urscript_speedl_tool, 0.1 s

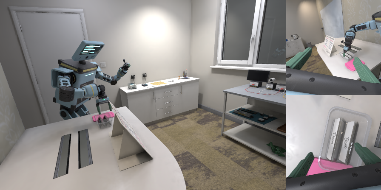R -379 477 1165, 15 95 -26, -64 -11 -76, 107. L -236 157 1689, -5 7 -100, -92 39 7, 110. Base. Camera 580, -2 29 96, 100 8 0

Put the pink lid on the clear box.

speedl(in_tool([-0.028, -0.102, -0.005, 0.23, -0.19, -0.63]), a=5) # right
rq_move(8) # right
speedl(in_tool([0.000, 0.000, 0.000, 0.00, 0.00, 0.00]), a=5) # left
rq_move(0) # left
set_base([0.000, 0.000, 0.00])
